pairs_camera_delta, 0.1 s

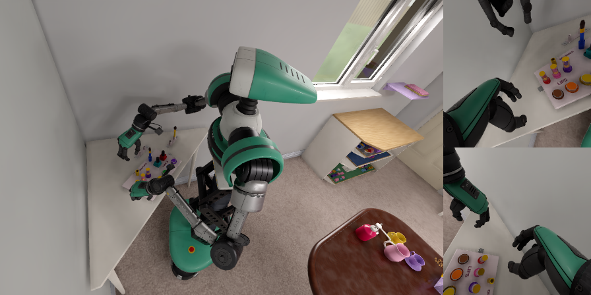R -417 35 927, -23 67 70, -61 46 -64, 32, tips 15 23 124, 24 70 125, 6 70 125, -10 40 66, -21 39 59. L -357 221 912, -23 67 70, 94 35 -3, 38, tips 15 -21 125, 24 -73 126, 6 -73 126, -10 -40 66, -21 -39 60. Base. Camera 1019, 23 -68 -70

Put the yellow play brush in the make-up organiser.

R: position x=+13 y=-20 z=+45 rotation rx=-1.6 ry=+6.1 rz=+6.4 grip=-1 thumb thumb_x=+0 thumb_y=+0 thumb_z=+0 index index_x=+0 index_y=-1 index_z=+0 middle middle_x=+0 middle_y=+0 middle_z=+0 ring ring_x=+0 ring_y=+0 ring_z=+0 little little_x=+0 little_y=+0 little_z=+0 | L: position x=+0 y=+0 z=+0 rotation rx=-0.1 ry=+0.0 rz=+0.0 grip=+1 thumb thumb_x=+0 thumb_y=+0 thumb_z=+0 index index_x=+0 index_y=+0 index_z=+0 middle middle_x=+0 middle_y=+0 middle_z=+0 ring ring_x=+0 ring_y=+0 ring_z=+0 little little_x=+0 little_y=+0 little_z=+0 | base forward=+0 left=+0 turn_left=+0.0
